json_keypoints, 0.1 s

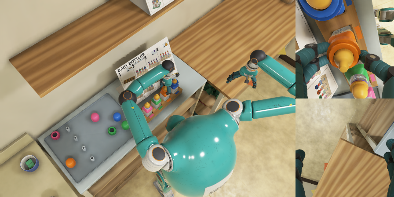R 151 -429 281, 0 0 -100, 75 66 0, 126, tips 0 -75 146, 12 74 147, -12 74 147. L 409 -94 131, -3 -1 -100, -98 18 2, 43, tips 0 30 145, 12 -31 146, -12 -30 146. Base. Camera -221 445 1453, 41 -27 -87, -52 -85 2
{"right": {"points": [150.3, -428.8, 401.3, 95.9, -477.6, 281.3, 205.5, -381.0, 281.3], "thumb": [0.0, -74.9, 145.6], "index": [11.5, 73.6, 146.7], "middle": [-11.5, 73.6, 146.7]}, "left": {"points": [412.4, -92.4, 250.5, 378.2, -87.9, 131.4, 440.2, -99.3, 129.8], "thumb": [0.0, 29.7, 144.8], "index": [11.5, -30.7, 146.3], "middle": [-11.5, -30.2, 146.1]}, "base": [0.0, 0.0, 0.000]}

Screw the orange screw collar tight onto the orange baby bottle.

{"right": {"points": [150.1, -428.8, 401.4, 95.8, -477.6, 281.4, 205.4, -381.0, 281.4]}, "left": {"points": [412.4, -91.8, 249.7, 390.0, -77.0, 130.3, 426.8, -107.9, 129.2], "thumb": [0.0, 3.0, 135.8], "index": [11.5, -8.0, 140.5], "middle": [-11.5, -8.4, 140.2]}, "base": [-0.1, 0.0, 0.000]}
